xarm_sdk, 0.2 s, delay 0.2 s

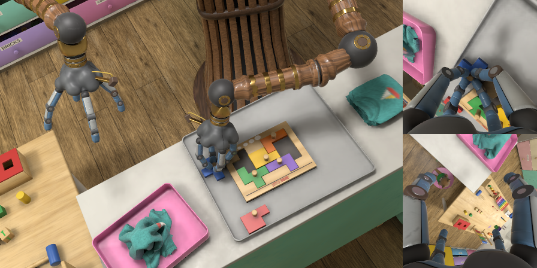R 609 -515 1098, 36 -19 -91, 33 -89 32, 195, tips 0 -110 179, 109 0 179, 0 109 179, -109 0 179. L 698 -170 840, 34 -23 -91, -93 -24 -29, 13, tips 0 17 178, 15 0 179, -1 -15 179, -19 0 179. Camera 1368 -42 2202, -50 -10 -86, 7 98 -16
right.set_servo_cartesian([609.5, -515.5, 1097.8, 160.9, -14.9, 25.7])
right.set_gripper_position(850)
right.move_thumb(0.0, -109.6, 178.9)
right.move_index(109.4, 0.0, 179.0)
right.move_middle(0.0, 109.5, 179.0)
right.move_ring(-109.4, 0.0, 179.0)
left.set_servo_cartesian([698.1, -169.7, 840.4, -162.3, -17.3, -81.1])
left.set_gripper_position(57)
left.move_thumb(0.0, 17.3, 178.0)
left.move_index(15.5, 0.4, 178.8)
left.move_middle(-0.7, -15.3, 178.8)
left.move_ring(-19.4, -0.1, 178.5)

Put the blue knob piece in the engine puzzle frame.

right.set_servo_cartesian([609.7, -515.6, 1097.6, 160.9, -14.9, 25.7])
right.move_middle(0.0, 109.4, 179.0)
left.set_servo_cartesian([698.2, -170.0, 850.8, -162.2, -17.4, -81.1])
left.set_gripper_position(0)
left.move_thumb(0.0, 7.0, 172.4)
left.move_index(-0.4, 0.2, 169.0)
left.move_middle(0.1, 1.4, 168.7)
left.move_ring(-4.4, -0.1, 170.1)
